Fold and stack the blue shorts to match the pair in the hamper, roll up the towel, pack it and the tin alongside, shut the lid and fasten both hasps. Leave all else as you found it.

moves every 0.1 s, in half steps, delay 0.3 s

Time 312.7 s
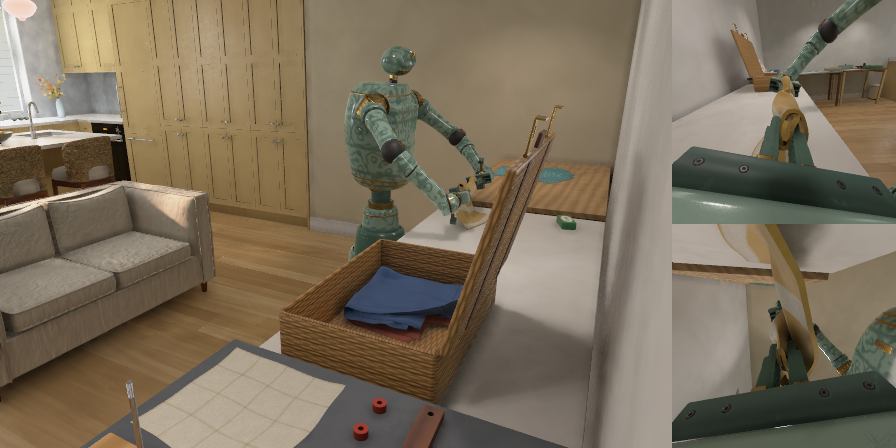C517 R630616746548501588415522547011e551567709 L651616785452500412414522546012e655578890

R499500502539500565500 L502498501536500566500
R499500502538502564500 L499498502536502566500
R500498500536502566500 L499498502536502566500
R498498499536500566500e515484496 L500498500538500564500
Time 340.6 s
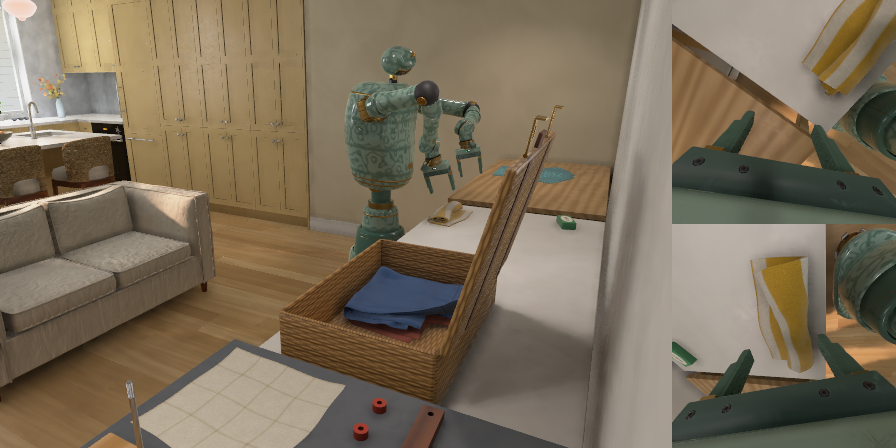C517 R613620767533594506415527546089e581514717 L656612814519598489403520515079e669544887

R510530517496502502500e516550505
R510536517496502502500e515554503
R511536515496502502500e510558503
R508540513495502504500e506562502
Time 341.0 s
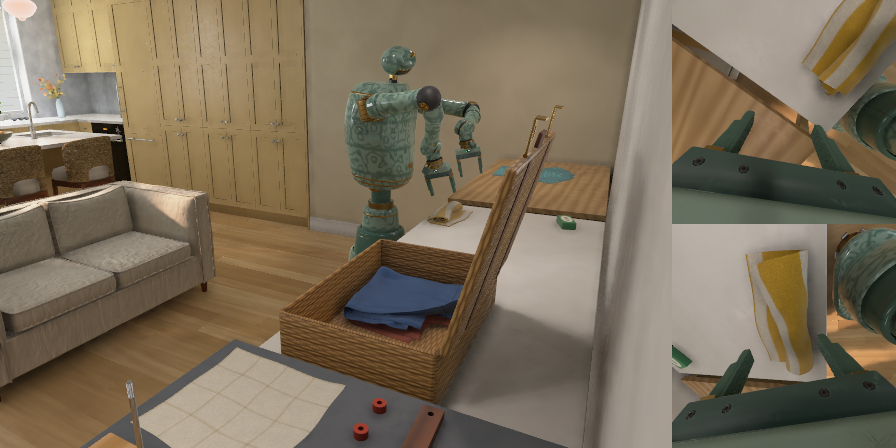C517 R614624770531595505415526546089e583519718 L655612814519598489403520515079e669544887

R506542509495502504500e503562502
R505542506e496560499
R504542505500500500496e486562495
R505540504e482560494
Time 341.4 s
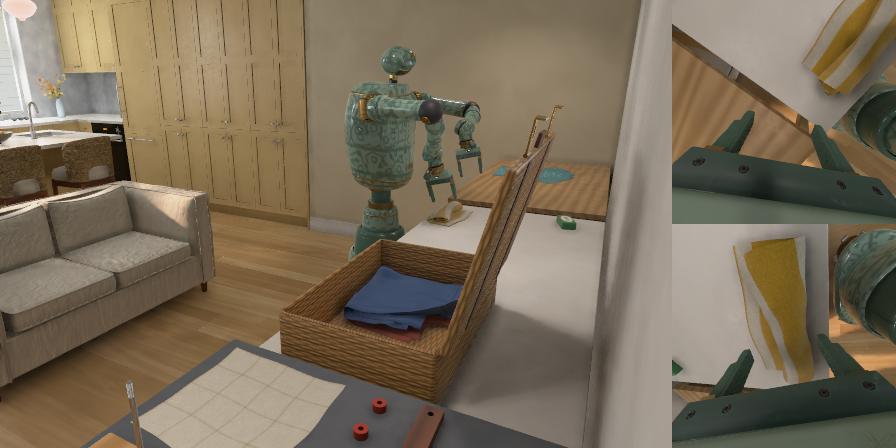C517 R617632773529596501415525546089e586531719 L656612814519598489403521515079e669544887

R503538502e481556496
R502532501e482546497
R500526500e486536499
R500514500e490520497
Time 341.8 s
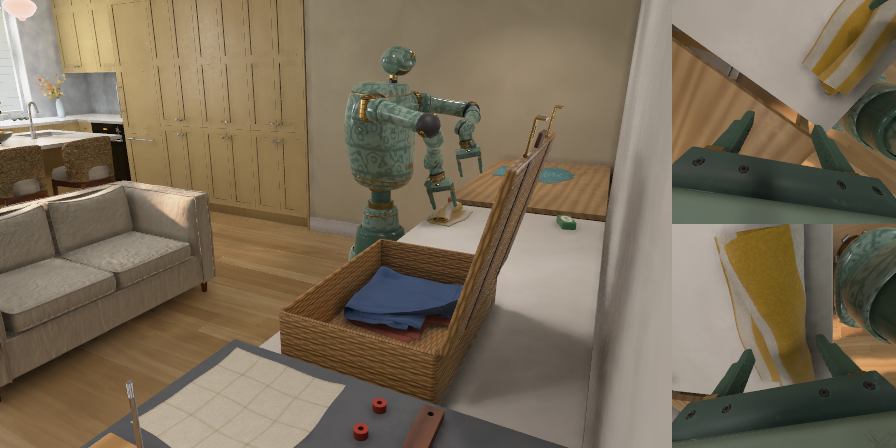C517 R618641773529596500415525546085e584544718 L656612814519598489403520515079e669544887

hold
hold
hold
R499502502500500503492
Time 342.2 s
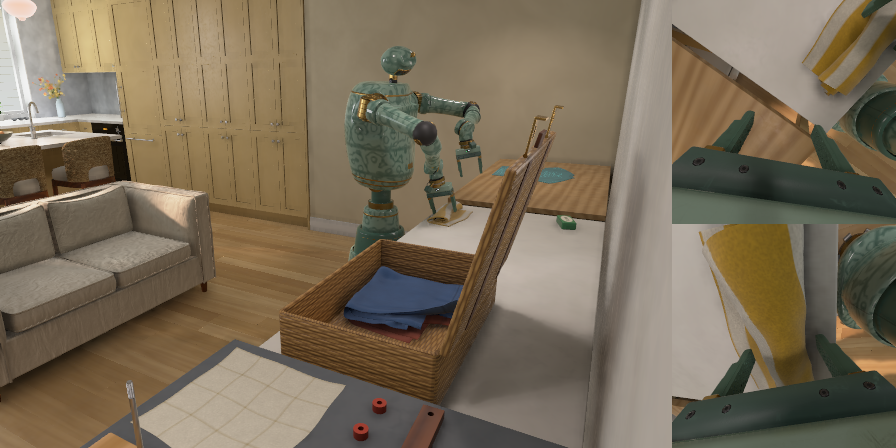C517 R618646773529596501415525546085e581551718 L656612814519598489403520515079e669544887

R500504500502500504486e494510498
R500504500502500504500e490514497
R498504499502500504493e490512497
R500504500502500504500e497504500
R499504502503500507489e502502501
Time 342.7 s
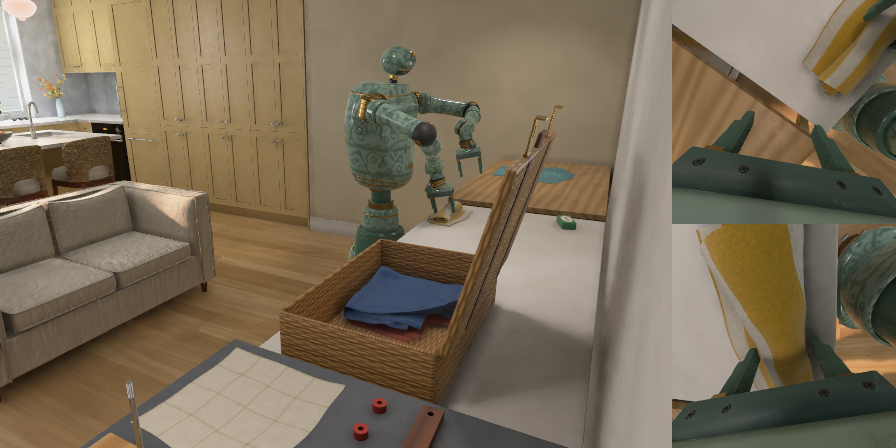C517 R618646774527596501415523547071e581552718 L656612814519598489403520515079e669544887

R499502502e502500501
R500502500502500501490e502500501
R501504498500500500490
R501504498500500500497
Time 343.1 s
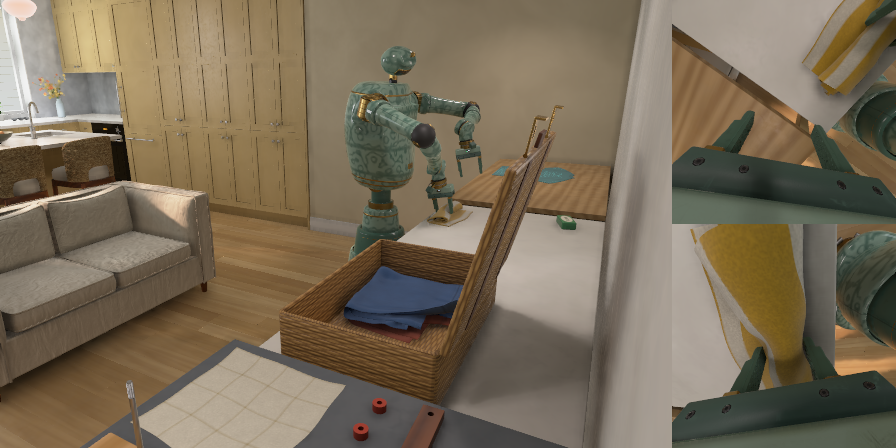C517 R618647774523597503414519547053e580553718 L656612814519598489403520515079e669544887

hold
hold
R498500499500500500490
hold
